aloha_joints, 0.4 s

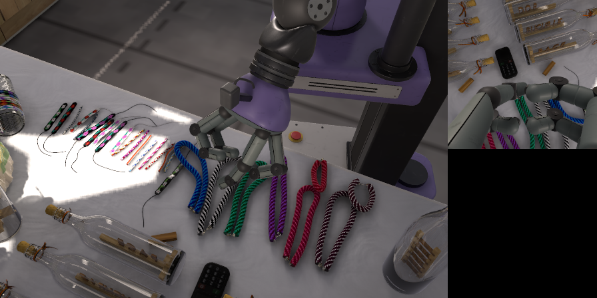R joints -81 19 -4 130 52 -12 55, 212 489 148, 31 56 -77, 85 -52 -4, 0, tips 0 0 147, 18 11 108, -18 11 108, -18 -11 108. Torso joints 403. Camera 167 821 647, 8 -61 -79, -99 -14 0
[-1.415, 0.330, -0.063, 2.273, 0.912, -0.207, 0.967, 0.00, 0.000, 0.000, 0.147, 0.018, 0.011, 0.108, -0.018, 0.011, 0.108, -0.018, -0.011, 0.108, 0.403]

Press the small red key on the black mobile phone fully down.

[-1.538, 0.545, -0.034, 2.170, 1.074, -0.405, 1.019, 0.00, 0.000, -0.001, 0.147, 0.018, 0.012, 0.109, -0.018, 0.012, 0.108, -0.018, -0.012, 0.108, 0.403]
